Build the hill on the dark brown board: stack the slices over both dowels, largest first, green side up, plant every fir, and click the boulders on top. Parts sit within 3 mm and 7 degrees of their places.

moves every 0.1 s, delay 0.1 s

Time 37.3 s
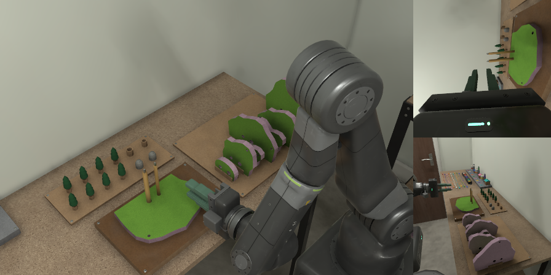C543 R490696421430510570509599495020e548597382

R518482539498490489500
R520488540500492489500
R520491541502493488500
R520492541503494487500
R521494542504495487500
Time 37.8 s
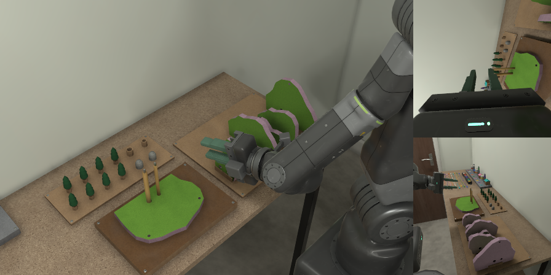C543 R500687441423527558530595496028e586586402

R521495542506495486500
R520497542506495484500
R519498541506495483500
R518500539505495483500
R517501536504495483500
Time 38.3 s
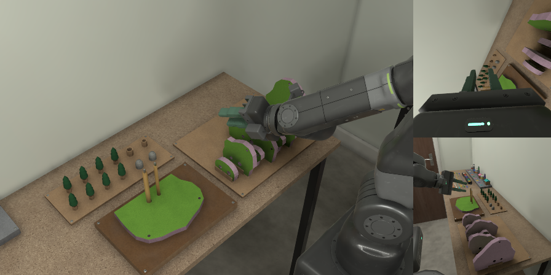C543 R511684463427542553555583510028e603587397

R517502535504494483500
R517504534503493483500
R517505533502493482500
R517506531500493483500
R516506529500492483500
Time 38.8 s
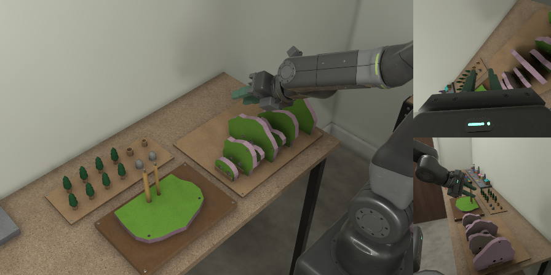C543 R521685481437561548576561523028e597586396

R515506528499491483500
R515506526498491483500
R515506525498491484500
R515506524498490485500
R514506524497490485500
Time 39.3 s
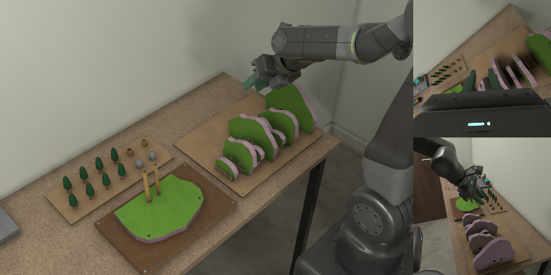C543 R529688496451580536586536535028e588586406

R514506523496490484500
R514506523495490484500
R514507522495489485500
R514507522494489486500
R515507521494490486500
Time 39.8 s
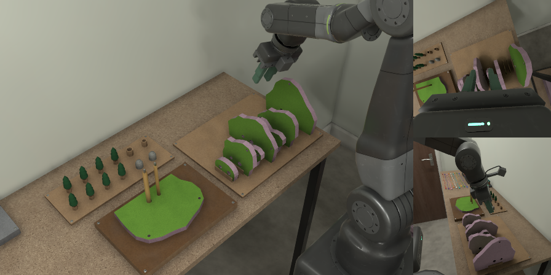C543 R537691508470593521585516551028e580588421

R515507521494490486500
R514507520493490486500
R512506518494491488500
R510505514495493490500
R508503510496495493500
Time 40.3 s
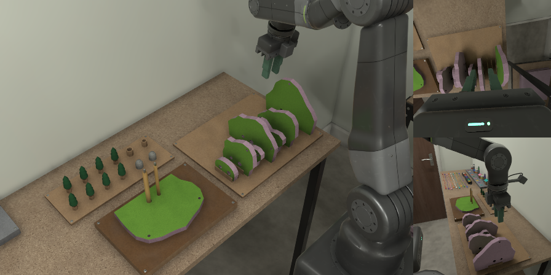C543 R544695520492600505576503565028e572594438

R506502506497497495500
R503501503
R501500500
hold
hold
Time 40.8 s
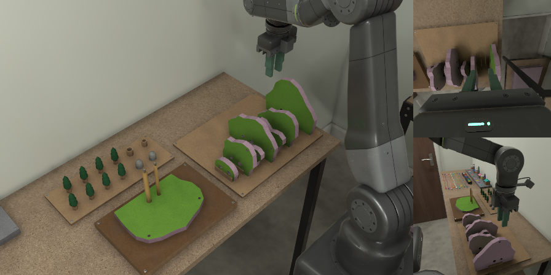C543 R547697523500600500573500569028e570597444

hold
hold
R500499497
hold
hold
hold
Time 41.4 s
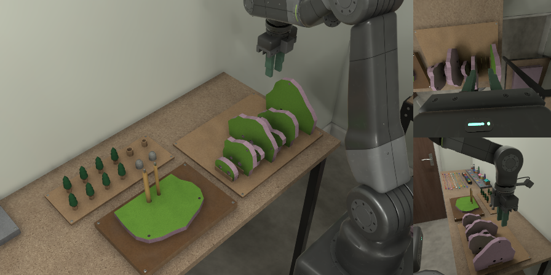C543 R547697523500600500573500569028e570596443

R512503501
R524507503
R531510503
R530513503
R520518502500500499500
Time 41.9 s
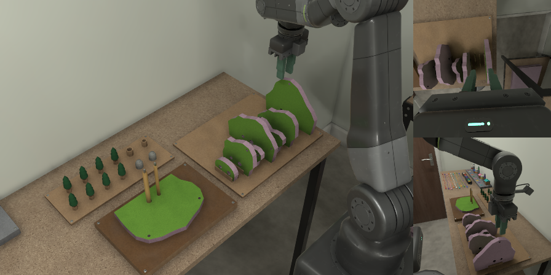C543 R557700524499600500573500569028e573596444

R509522500
R502521500
R501516499
R500508499
R500502499
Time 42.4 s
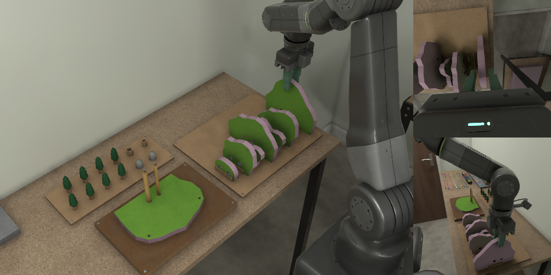C543 R560710525500600500573500569028e573599449

hold
R500499498500500500496
hold
hold
R501499499500500500496
hold
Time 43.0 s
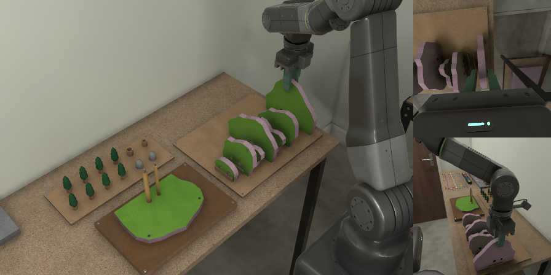C543 R560711525500600500573500569024e572599450

R500499499500500500496
hold
R500499499501500500496
hold
R500500499500499500497
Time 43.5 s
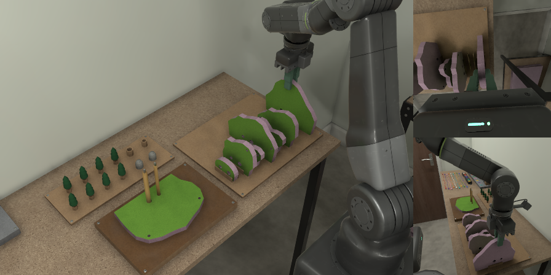C543 R560710525500600500573500569014e572599450

R500500499
R500500499500500500497
hold
R500500498500500500497
hold
hold
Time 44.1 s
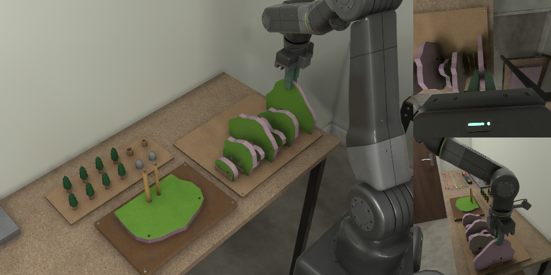C543 R560710525501600500572500569011e572599450

hold
R501484499
R501467499
R500453499
R500449498
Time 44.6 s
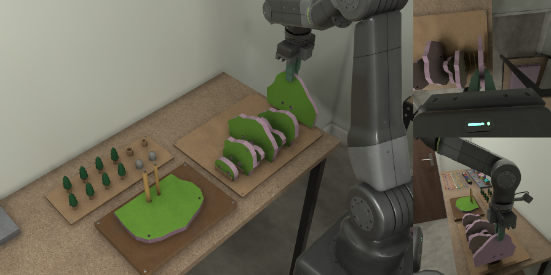C543 R561701525501600500572500569010e574597447

R500445499
R498447498501501501500
R490459493504504506500
R481474488508506511500
R477486484510507513500
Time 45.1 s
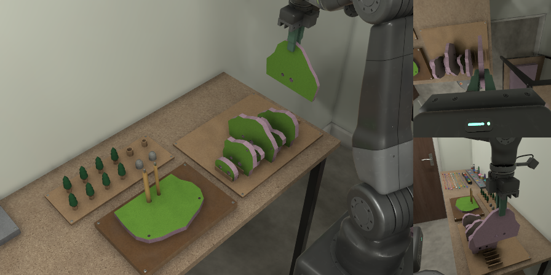C543 R557677523495600504575501566010e578592435

R476493483510508514500
R475497483509509514500
R476498484508509515500
R476498483507509515500
R477498482506509515500
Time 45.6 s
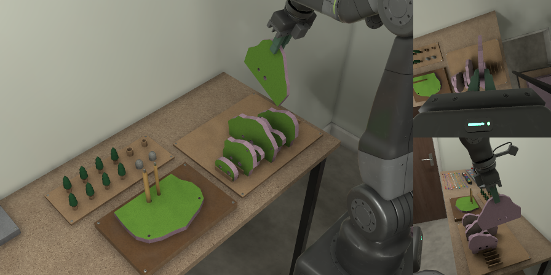C543 R544674515472593524583511555010e583588418

R477498481506509516500
R477498481505509516500
R478499480504509516500
R478499480503509516500
R478499479502509517500
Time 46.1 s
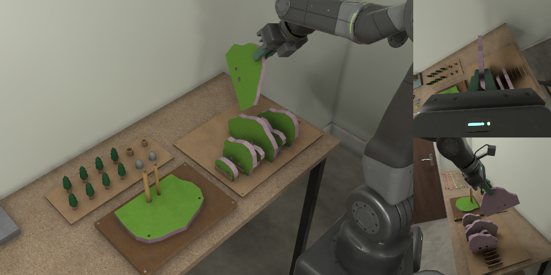C543 R532673505452579539585531542010e589586405

R478500478501509517500
R478501478501509517500
R478501477500508517500
R478501475499508517500
R478502474498508517500
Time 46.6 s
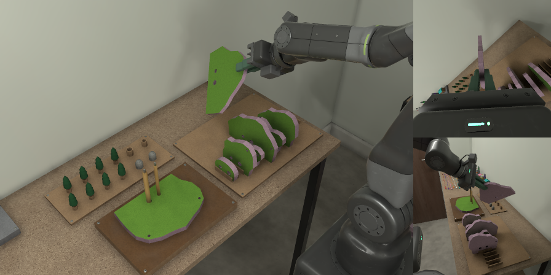C543 R520674494438561550578556528010e595586398

R477503472497507517500
R477504471497507517500
R477504469496507517500
R477505466495506517500
R477506464494506517500
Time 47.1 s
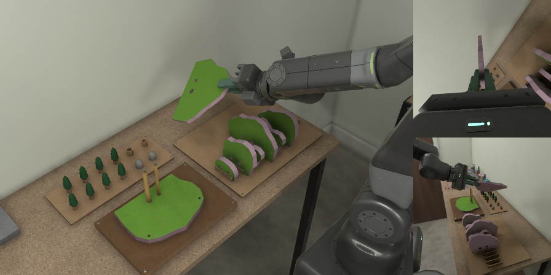C543 R509676480430544556561577516010e598586397

R476507462494505517500
R477509460494505516500
R477511459495505515500
R478512459496505514500
R479513459496505513500
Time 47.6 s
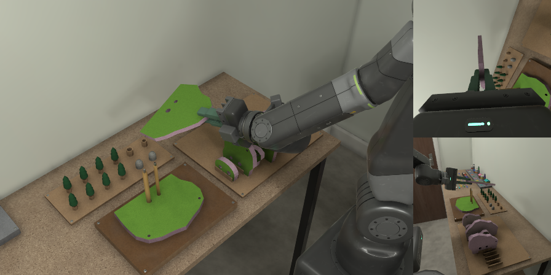C543 R495681458425526561534594501010e588586403

R481514458498505512500
R481514457500505512500
R482516457501506513500
R484518458502506513500
R488523465503505511500
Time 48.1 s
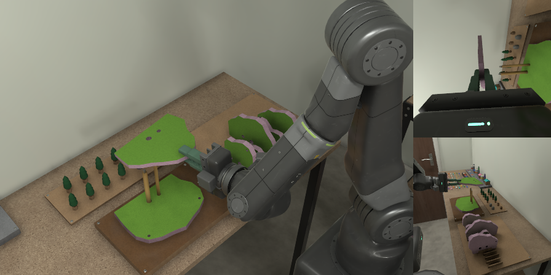C543 R485689435428510569511599497010e558592396

R492527475503504509500
R496527488502502505500
R500522497501501502500
R502511502
R501503501
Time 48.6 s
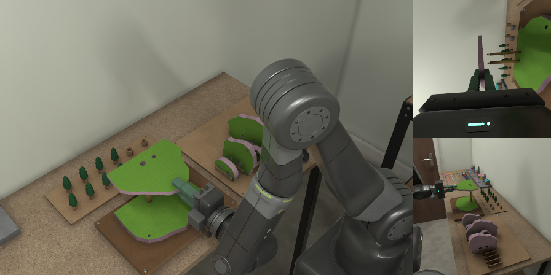C543 R482702425431500573500600500010e531607380

R501500501
hold
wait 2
R501499502
hold
R502500502
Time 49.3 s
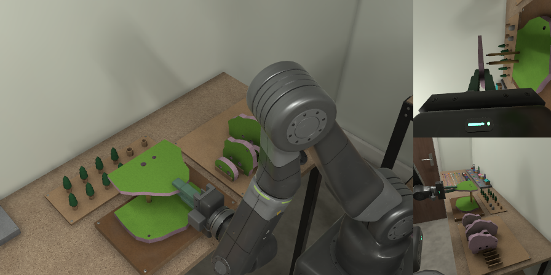C543 R482702426431500573500600500010e530608379

hold
hold
hold
R500502501
R499505501
R499508501
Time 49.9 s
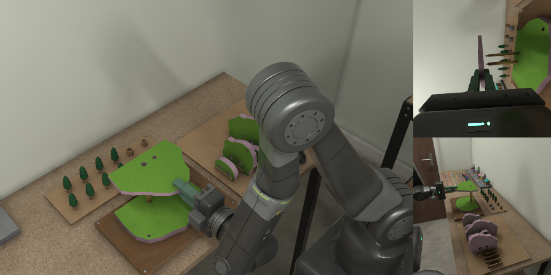C543 R482703426431500573500600500010e529609379

R501509500
R501510500
R501512500499499500500
R501520500
R502527500499500499500
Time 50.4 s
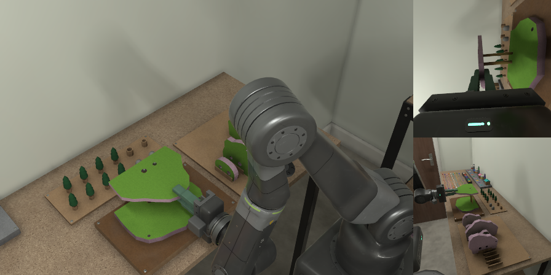C543 R482709426431500572500600500010e523614377

R501532500498500498500
R501533501497500498500
R501528501498500498500
R501520500498500498500
R501510500
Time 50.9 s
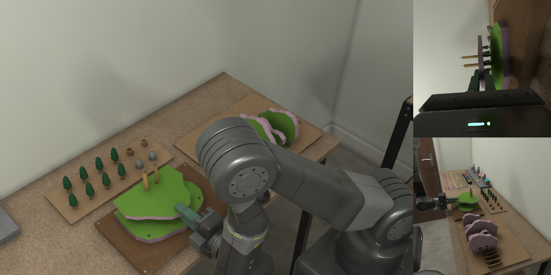C543 R482725426431505572503600497010e511629373

hold
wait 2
R501500501500500500510
hold
hold
R501499500
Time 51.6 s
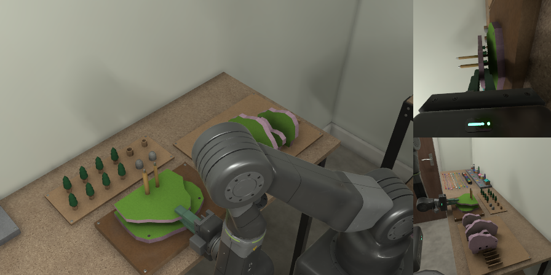C543 R482727426431506572504600496010e509631372

hold
hold
R502499499
R504501497
R508502493
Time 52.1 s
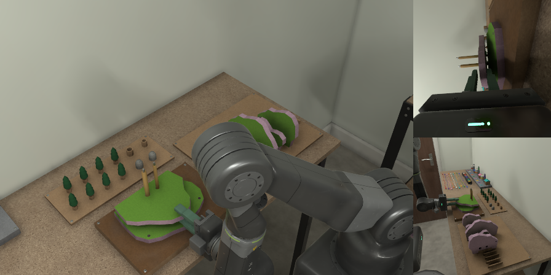C543 R482727426431506572504600495021e509631372

R512503489
R513502487
R513501488
R510500492
R505500496
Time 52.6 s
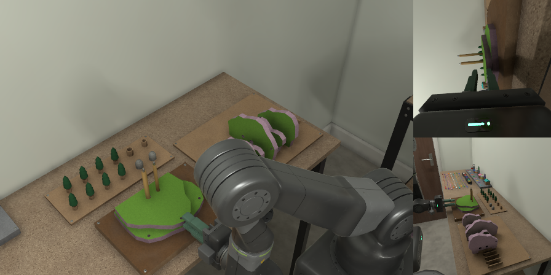C543 R487728420431506572504600496020e511633364

hold
hold
R500484501
R501467501
R502454501
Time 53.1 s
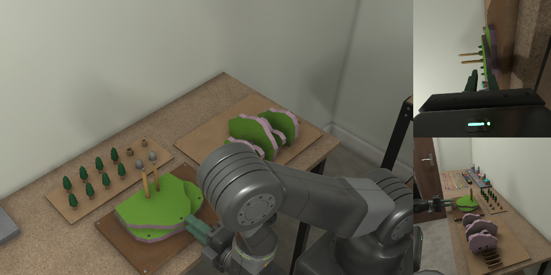C543 R488726419431506572504600496020e513630364

R501448501
R500445503499499499500
R501447506499498498508
R504455514498494495500
R506466522496490491500
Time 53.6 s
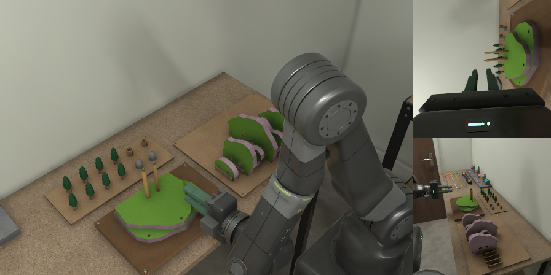C543 R488699420430508571506600494020e542601379

R507479528496488489500
R508488530498487489500
R508493530500488488500
R509495531501489488500
R509496531502490487500
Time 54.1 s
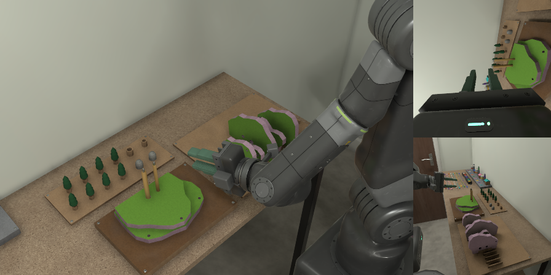C543 R492688434420526554527596494028e577587400

R510498531503491486500
R510499530504491486500
R509501530505491485500
R509503529505491484500
R509504528505491484500
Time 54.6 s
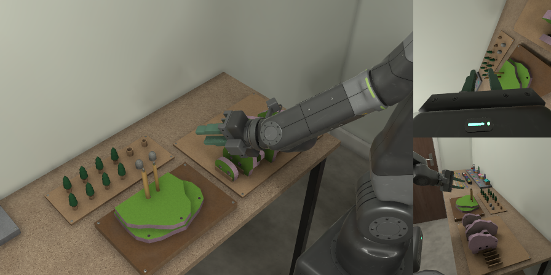C543 R497687451420543542550586506028e594586402

R509505526504490484500
R508506525503490484500
R509507524503491484500
R509508523503491484500
R509509522502490483500
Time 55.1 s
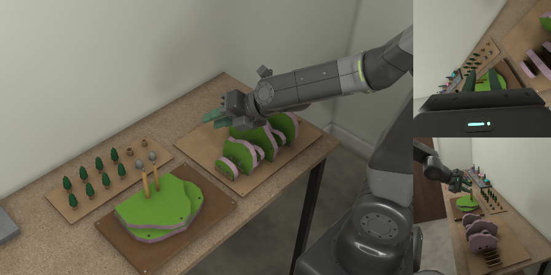C543 R502690464430563532571567523028e592586402

R509508521501490483500
R509508520501490484500
R508508519501490484500
R508509519500490484500
R509509518499490484500
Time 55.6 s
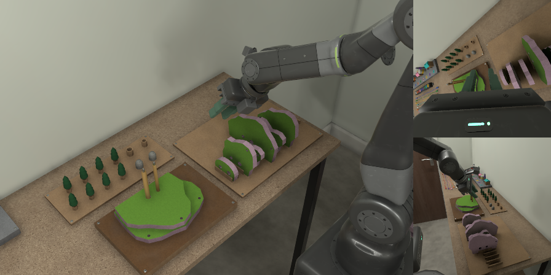C543 R506694475447582522581543539028e584587408

R509509517498490484500
R508509517498490484500
R508509517498490484500
R509509517498490484500
R509509516497490485500
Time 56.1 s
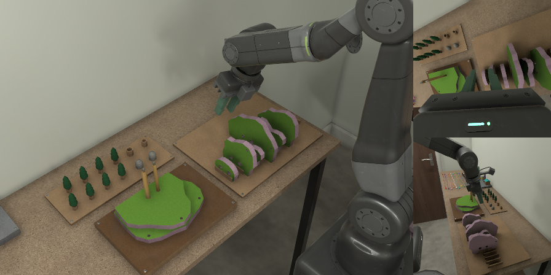C543 R511699485470595510582520554028e573589418

R509509515497490485500
R508508513497492486500
R507506511497493488500
R505504508498495492500
R504502505499497495500
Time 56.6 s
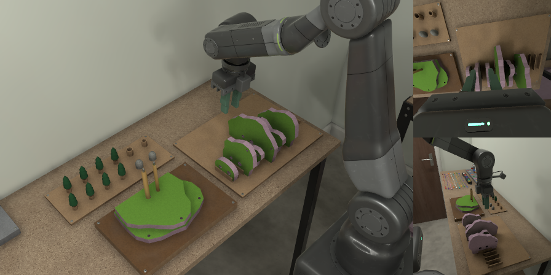C543 R515704493495600501574503567028e562594429

hold
R501500500500500499500
R501500499
hold
hold
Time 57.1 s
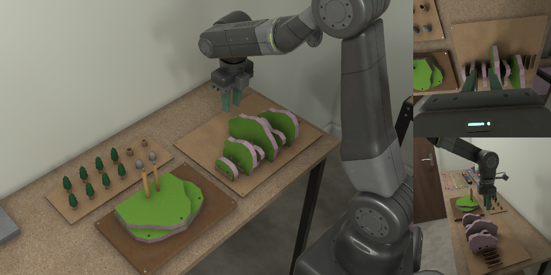C543 R516704494500600500573500569028e560595431

hold
R500500498
hold
R501499498
hold
hold
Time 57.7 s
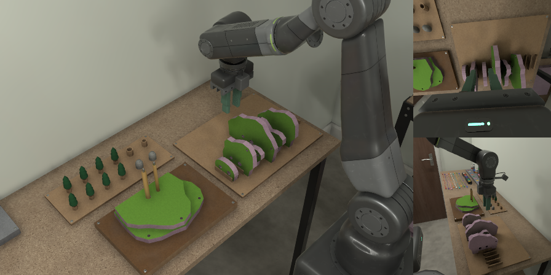C543 R516704494500600500573500569028e560595431

hold
R513503502
R526507504
R533510505
R531513504
R520520502
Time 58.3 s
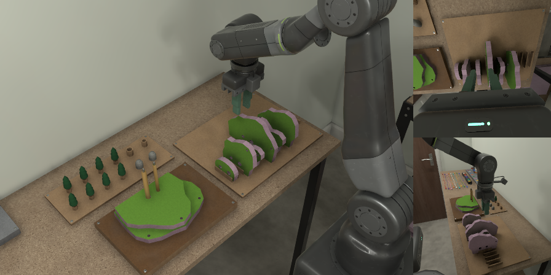C543 R525707495500600500573500569028e563594431

R509525501
R502523500
R501518499
R500509499
hold
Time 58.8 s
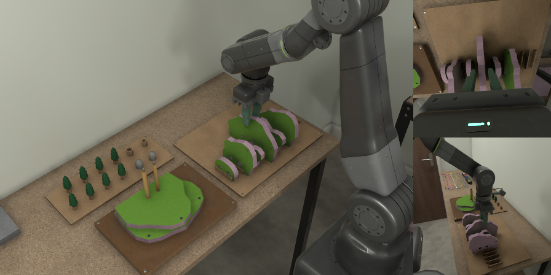C543 R530719496500600500573500569028e561596436

hold
R501499499500500500496
hold
hold
hold
R500499499500500500496
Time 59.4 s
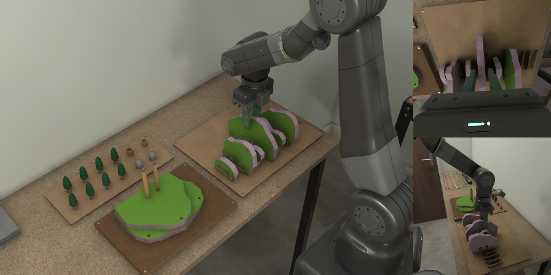C543 R530719496500600500573500569024e561596437

hold
R500500499500500500496
hold
R501499500500500500496
R501499500
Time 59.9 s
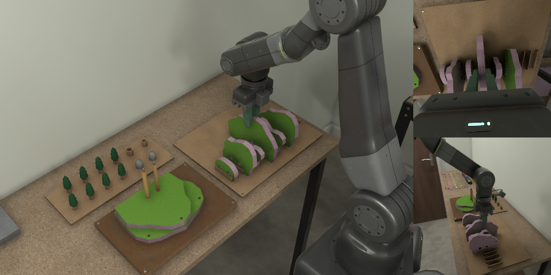C543 R530719496500600500573500569016e561597437

R501499499500500500497
hold
R500499499500500500497
hold
hold
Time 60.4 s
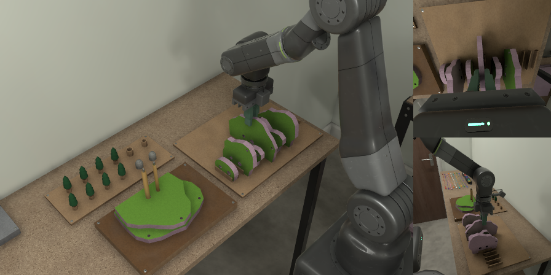C543 R530719496500600500573500569011e561597437

R501485499501500500497
R501468499
R501455499
R501450499
R500447499500500501500
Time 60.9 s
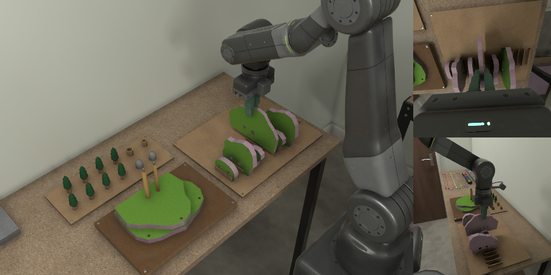C543 R530708496500600501573499569009e566593431

R498449497501501503500
R493463493503504508500
R488478488505506513500
R486488486506508515500
R486493486505508516500
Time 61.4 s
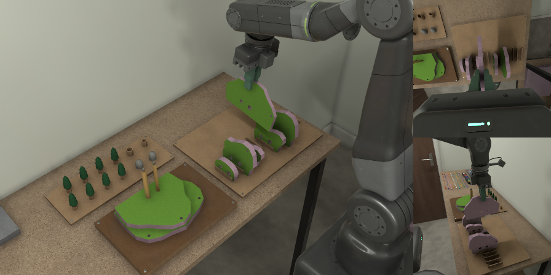C543 R527686493489599505576505565009e577588418

R486495486505508516500
R486496486504509516500
R486496485503509516500
R486496485503509516500
R485496484503509516500
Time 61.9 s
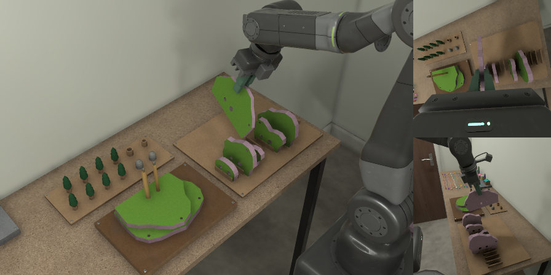C543 R519683486463591518582523553009e586586407

R485496484502509516500
R485496484501508517500
R485496484500508517500
R485497483499509516500
R485497482499509516500
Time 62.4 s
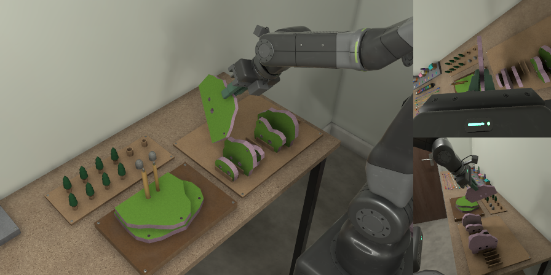C543 R511681478441576529579546541009e594586400

R484498481498508516500
R484499481497508516500
R484499481496508516500
R484500480496509516500
R483501478496509516500
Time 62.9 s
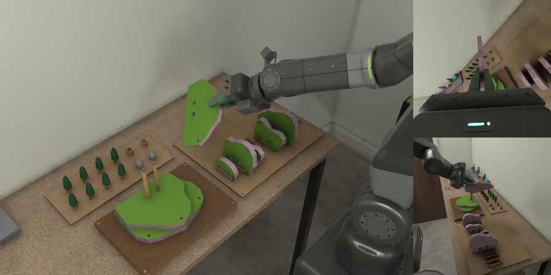C543 R502681468427557537567569526009e598586398

R482501477495508516500
R482502476495508516500
R482503475495508516500
R481505475495509515500
R481506475495509514500
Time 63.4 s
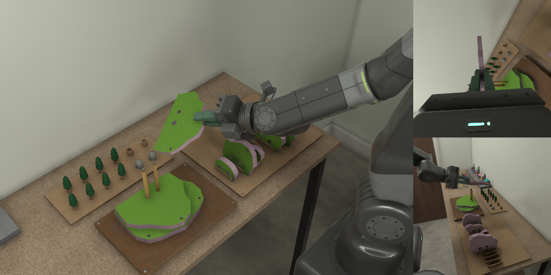C543 R493682456419538546547588510009e591586402

R481508476496509514500
R482509476497509513500
R482510476498509513500
R482510476500510514500
R483511477502511514500
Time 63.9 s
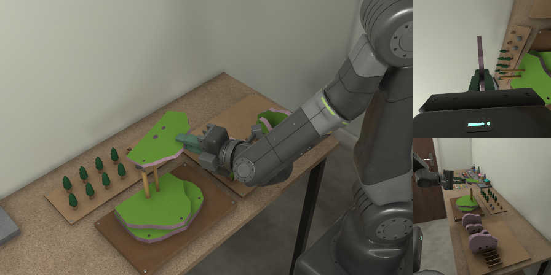C543 R483687443421521558524597497009e568589401

R485514478503511513500
R489521482503509512500
R492526487503506509500
R496526494502503505500
R500521499
